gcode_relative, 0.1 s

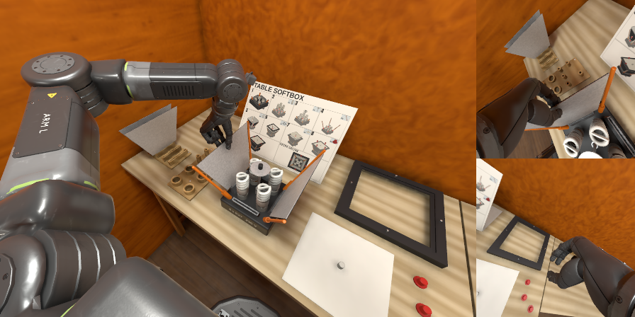R 425 -263 1141, 0 0 -100, 96 -27 0, 20, tips 15 29 124, 24 64 125, 6 64 125, -10 40 66, -21 40 59. L 438 306 1009, -2 -30 -96, -6 -95 30, 0, tips 15 -38 124, 23 -51 125, 6 -52 125, -10 -43 56, -22 -42 51. Base. Head 30 43. Camera 79 42 1395, 60 37 -71, 51 -86 -2

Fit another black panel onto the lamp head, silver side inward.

T1 G91 G1 X0.4 Y-0.2 Z-0.2
T2 G91 G1 X0.2 Y-0.7 Z-0.6 A0.0 B0.0 C0.0 S0.1
